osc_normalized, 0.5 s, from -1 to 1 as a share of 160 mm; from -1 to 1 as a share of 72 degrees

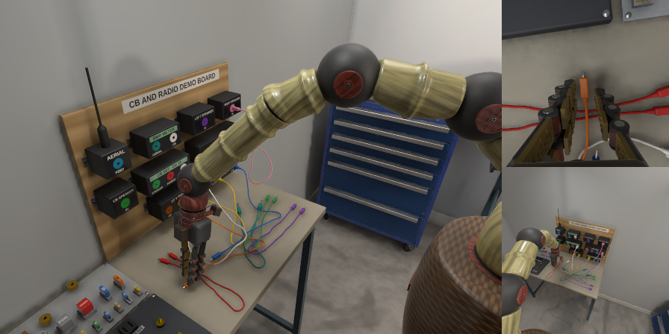R 674 370 38, -2 18 -98, 100 1 -2, 23. Camera 158 736 743, 55 -66 -52, -77 -64 1

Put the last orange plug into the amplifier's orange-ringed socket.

[-0.005, -0.003, -0.081, -0.009, 0.011, 0.007, 0.64]
